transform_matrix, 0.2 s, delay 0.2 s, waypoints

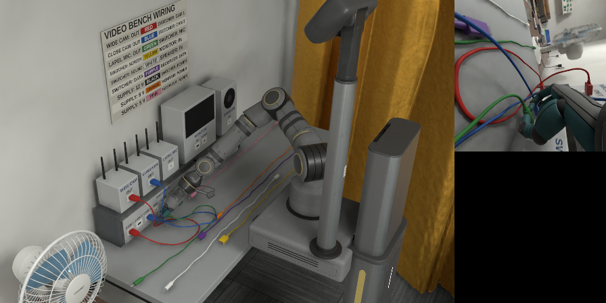R 509 160 33, 51 7 -86, 0 100 8, 2, tips 16 28 91, 17 48 92, 5 37 53. Base. Camera -454 1285 1174, 46 -72 -52, -84 -54 0
matrix: -0.860 -0.003 0.511 0.509 0.038 0.997 0.069 0.160 -0.510 0.078 -0.857 0.033; gripper: 0.002; thumb: 0.016 0.028 0.091; index: 0.017 0.048 0.092; middle: 0.005 0.037 0.053
base: 0.000 0.000 0.000

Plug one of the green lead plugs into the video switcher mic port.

matrix: -0.859 -0.001 0.512 0.509 0.039 0.997 0.067 0.159 -0.510 0.078 -0.856 0.034; gripper: 0.000; thumb: 0.017 0.040 0.085; index: 0.018 0.036 0.084
base: 0.000 0.001 0.000
